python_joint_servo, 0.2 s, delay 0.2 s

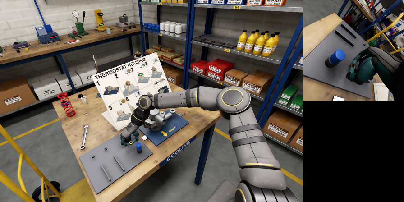R joints 48 64 68 87 -26 50 -64, 534 75 11, 0 1 -100, 25 97 0, 3, tips 14 27 90, 16 49 92, 6 37 55. Torso joints 512. Base. Camera 96 264 583, 65 -48 -59, -63 -78 -6
arm.servo_j([0.830, 1.110, 1.187, 1.522, -0.453, 0.867, -1.112])
arm.gripper.move(0.003)
arm.move_thumb(0.014, 0.027, 0.090)
arm.move_index(0.016, 0.049, 0.092)
arm.move_middle(0.006, 0.037, 0.055)
torso.move(0.512)
base.move(0.000, 0.000, 0.000)

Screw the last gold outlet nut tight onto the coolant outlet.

arm.servo_j([1.021, 0.871, 1.173, 1.679, -0.355, 0.637, -0.784])
arm.gripper.move(0.000)
arm.move_thumb(0.015, 0.031, 0.089)
arm.move_index(0.016, 0.046, 0.090)
arm.move_middle(0.006, 0.037, 0.054)
